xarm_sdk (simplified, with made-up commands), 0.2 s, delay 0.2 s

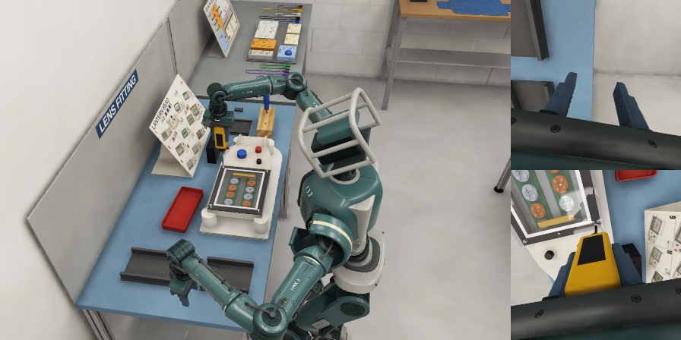R 529 -217 262, 1 -2 -100, 99 14 1, 42. L 397 416 175, 1 -1 -100, 5 100 -1, 50. Base. Camera -33 1051 1364, 23 -70 -68, -95 -30 -2
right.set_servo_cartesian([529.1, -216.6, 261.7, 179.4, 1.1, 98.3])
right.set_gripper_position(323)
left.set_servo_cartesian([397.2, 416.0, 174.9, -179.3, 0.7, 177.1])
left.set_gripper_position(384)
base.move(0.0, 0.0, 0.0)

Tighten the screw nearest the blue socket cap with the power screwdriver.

right.set_servo_cartesian([530.1, -217.5, 251.2, 179.8, 0.8, 98.2])
right.set_gripper_position(246)
left.set_servo_cartesian([398.6, 415.5, 174.5, -179.4, 0.6, 177.1])
